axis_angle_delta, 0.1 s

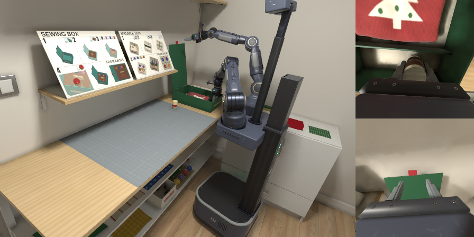R 730 -165 517, 93 13 -34, 13 -99 0, 59. L 419 -242 47, 0 1 -100, 13 -99 -1, 47. Base. Camera -371 1301 684, 54 -71 -45, -76 -64 9

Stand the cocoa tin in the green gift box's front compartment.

right position: 0.0 0.0 0.0
left position: 0.0 0.0 -0.2; rotation: -0.89 -0.45 -0.12 0.1; gripper: 3.7
